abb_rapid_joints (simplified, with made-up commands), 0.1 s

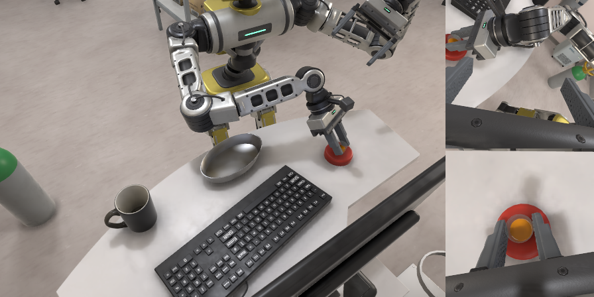R joints 82 15 -77 96 -127 78 53, 529 47 1001, 55 27 -79, 44 -90 0, 31. L joints 61 44 -11 114 -69 92 14, 383 142 1200, 16 -85 -51, -84 -38 38, 110. Torso joints 393. Camera 911 -448 1643, -61 24 -76, 41 91 -4
T_ROB_R: MoveAbsJ [81.7,15.3,-76.6,95.9,-127.0,78.3,52.6], v10, fine, tool0;
T_ROB_R: g_MoveTo 31.0;
T_ROB_L: MoveAbsJ [60.7,43.8,-11.4,113.9,-69.1,92.3,14.0], v10, fine, tool0;
T_ROB_L: g_MoveTo 110.0;
Set_torso [392.6];

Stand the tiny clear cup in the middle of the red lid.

T_ROB_R: MoveAbsJ [81.6,15.3,-76.7,95.9,-127.1,78.2,52.7], v20, fine, tool0;
T_ROB_R: g_MoveTo 54.0;
